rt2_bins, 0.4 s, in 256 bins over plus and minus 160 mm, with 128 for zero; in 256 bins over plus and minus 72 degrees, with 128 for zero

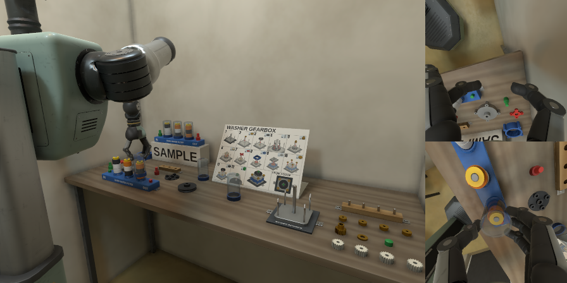R 554 10 972, 2 -2 -100, 78 -63 3, 48, tips 0 -33 144, 23 26 146, 0 32 147, -23 21 145. L 580 403 987, -1 0 -100, 67 74 0, 48, tips 0 34 129, 23 -101 131, 0 -32 131, -23 -100 131. Base. Camera -493 -546 1291, 96 18 -22, 18 -98 -3

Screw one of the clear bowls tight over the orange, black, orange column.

0 126 128 126 128 128 128 189 128 126 129 128 128 128 128 128 128 128 128 128 128 128 128 128 128 128 157 128 128 128 128 128 128 128 128 128 128 128 128 128 128 128
